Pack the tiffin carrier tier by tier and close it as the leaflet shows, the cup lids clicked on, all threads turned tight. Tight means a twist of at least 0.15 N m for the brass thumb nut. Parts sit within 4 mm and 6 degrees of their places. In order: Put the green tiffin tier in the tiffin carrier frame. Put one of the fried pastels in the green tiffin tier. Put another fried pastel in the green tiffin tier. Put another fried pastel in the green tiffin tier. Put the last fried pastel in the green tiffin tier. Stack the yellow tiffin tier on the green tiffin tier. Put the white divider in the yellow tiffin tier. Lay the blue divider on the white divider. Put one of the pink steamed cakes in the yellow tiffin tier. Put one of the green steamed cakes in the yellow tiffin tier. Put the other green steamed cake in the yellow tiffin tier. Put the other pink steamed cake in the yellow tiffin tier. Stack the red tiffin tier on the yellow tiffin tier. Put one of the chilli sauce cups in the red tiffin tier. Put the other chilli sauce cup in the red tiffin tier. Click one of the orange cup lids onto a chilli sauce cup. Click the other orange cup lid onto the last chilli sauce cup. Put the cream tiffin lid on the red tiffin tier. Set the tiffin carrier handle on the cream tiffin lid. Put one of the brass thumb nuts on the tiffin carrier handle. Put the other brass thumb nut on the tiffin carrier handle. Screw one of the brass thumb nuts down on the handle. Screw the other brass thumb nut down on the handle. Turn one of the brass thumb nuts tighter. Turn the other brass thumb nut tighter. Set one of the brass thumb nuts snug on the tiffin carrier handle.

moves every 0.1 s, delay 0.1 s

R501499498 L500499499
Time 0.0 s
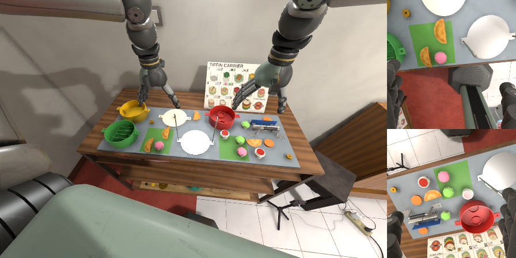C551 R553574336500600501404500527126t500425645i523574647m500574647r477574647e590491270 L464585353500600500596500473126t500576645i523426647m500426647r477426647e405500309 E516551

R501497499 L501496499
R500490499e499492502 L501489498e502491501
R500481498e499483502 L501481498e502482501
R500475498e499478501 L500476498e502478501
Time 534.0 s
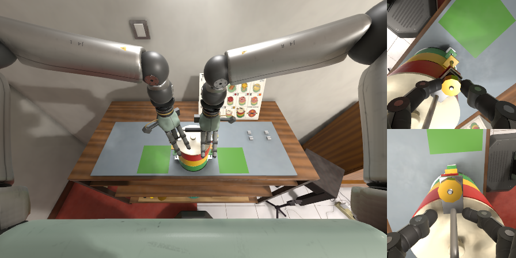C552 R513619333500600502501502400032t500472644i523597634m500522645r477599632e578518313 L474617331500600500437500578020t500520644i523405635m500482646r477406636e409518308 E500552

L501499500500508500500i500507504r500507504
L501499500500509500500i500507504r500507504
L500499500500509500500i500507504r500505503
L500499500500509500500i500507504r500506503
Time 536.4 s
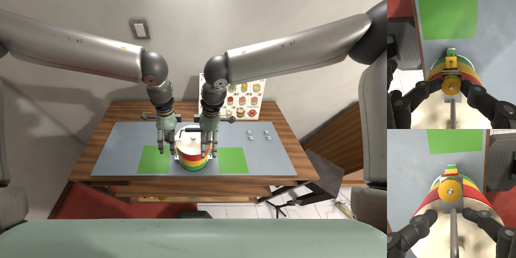C552 R513619333500600502501502400032t500472644i523597634m500522645r477600631e578518312 L474617331500600500513500599020t500520644i523423646m500482646r477424645e410515307 E500552

L501499499500509500500t500485494i500499500m500524490
L501499500500509500500
L500499500500509500500i500499500m500523490
L500499499501509500500
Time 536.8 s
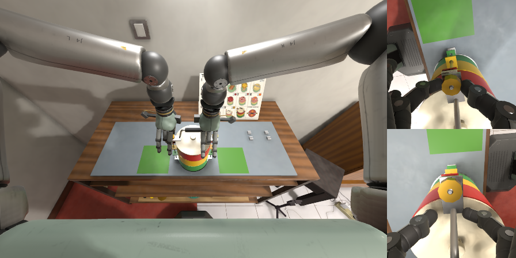C552 R513619333500600502501502400032t500472644i523597634m500522645r477600631e578517312 L474617331500600500526500597020t500520644i523422645m500482646r477422645e410514307 E500552

L501499499501509500500e504495499
L501499500500509500500
L500499500500509500500
L500499499500508500500
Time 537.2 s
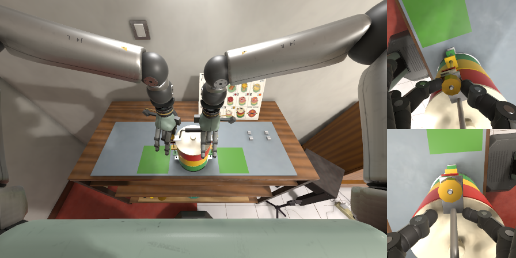C552 R513619333500600502501502400032t500472644i523597634m500522645r477600631e578518313 L474617331500600500539500592020t500520644i523422646m500482646r477422645e411513307 E500552

L500499499500509500500
L500499499500509500500
L500499499500509500500
L501499499500509500500
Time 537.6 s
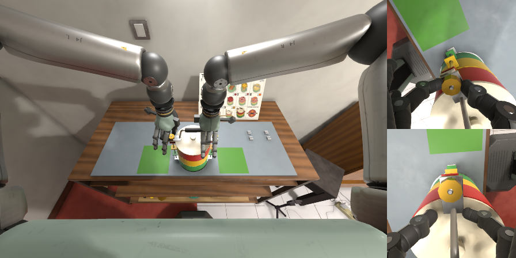C552 R513619333499600502502502400032t500472644i523597634m500522645r477600631e578518312 L474617331500600500551500586020t500520644i523422646m500482646r477422645e411512306 E500552

L500499499500509500500
L500499500500509500500t500487495m500520492
L500499500500509500500m500519493
L500499499500509500500
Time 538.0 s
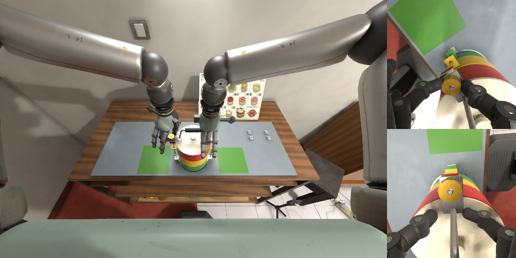C552 R513619333500600502502502400032t500472644i523597634m500522645r477600631e578518312 L474617331500600500562500578020t500520644i523422646m500482646r477422645e411512306 E500552

R501510497 L500499499500507500500
hold
Lt500484494m500524490
Lt500485495i500501500m500522491r500501500
Lt500487495m500519492
Lt500493498m500510497
Lt500499500i500499500m500500501r500499500
Lt500501500m500499500
